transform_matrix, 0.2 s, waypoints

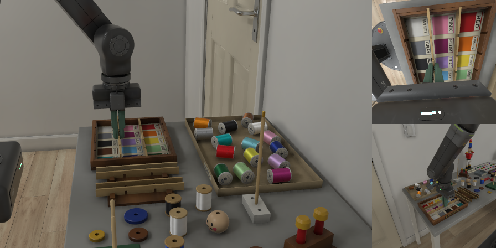R 416 28 37, 0 0 -100, 100 -4 0, 3. Base. Camera 357 -985 471, 20 90 -38, 98 -21 1
matrix: 0.044 0.999 0.000 0.416 0.999 -0.044 -0.001 0.028 -0.001 0.000 -1.000 0.037; gripper: 0.003
base: 0.000 0.000 0.000

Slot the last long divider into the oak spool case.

matrix: 0.047 0.999 -0.002 0.416 0.999 -0.047 0.000 0.027 0.000 -0.002 -1.000 0.033; gripper: 0.000
